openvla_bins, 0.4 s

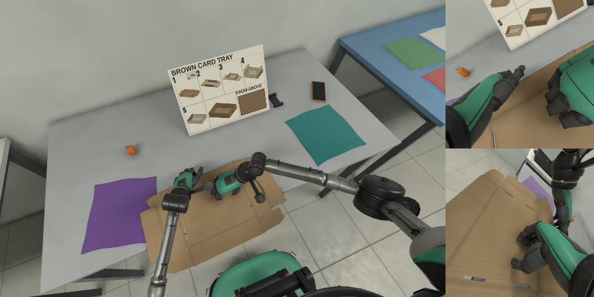R 17 182 805, 3 51 86, -98 19 -8, 41, tips 13 20 124, 21 75 126, 4 76 125, -12 75 122, -28 77 109. L -101 153 816, 27 44 86, 32 80 -51, 0, tips 64 -96 80, 23 -81 105, 5 -84 111, -13 -78 106, -31 -68 91. Base. Camera 1601, -4 -51 -86

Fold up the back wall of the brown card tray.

128 129 128 155 124 130 105 130 127 128 128 128 128 128 128 128 128 128 128 128 128 128 130 131 123 128 128 128 0 128 128 128 128 128 128 128 128 128 128 128 128 128 128 128 128 128 128
